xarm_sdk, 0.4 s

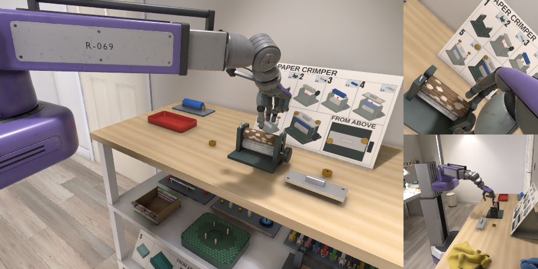R 555 -371 152, 0 0 -100, 99 -12 0, 50, tips 15 15 122, 24 80 123, 6 80 123, -8 32 78, -18 32 70. Base. Camera -155 -558 421, 79 45 -41, 50 -87 1
arm.set_servo_cartesian([554.6, -370.9, 151.7, -179.8, 0.0, 82.9])
arm.set_gripper_position(453)
arm.move_thumb(14.9, 15.2, 121.7)
arm.move_index(23.5, 79.7, 123.0)
arm.move_middle(5.9, 80.1, 122.8)
arm.move_ring(-8.4, 31.6, 78.3)
arm.move_little(-17.7, 31.9, 69.7)
base.move(0.0, 0.0, 0.0)

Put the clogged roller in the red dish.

arm.set_servo_cartesian([602.6, -345.7, 140.2, -179.9, -0.3, 83.0])
arm.set_gripper_position(458)
arm.move_thumb(14.9, 15.0, 121.7)
arm.move_index(23.5, 79.7, 122.7)
arm.move_middle(5.9, 80.2, 122.8)
arm.move_ring(-9.1, 31.4, 77.2)
arm.move_little(-18.2, 31.6, 70.1)
base.move(-0.1, 0.1, 0.0)
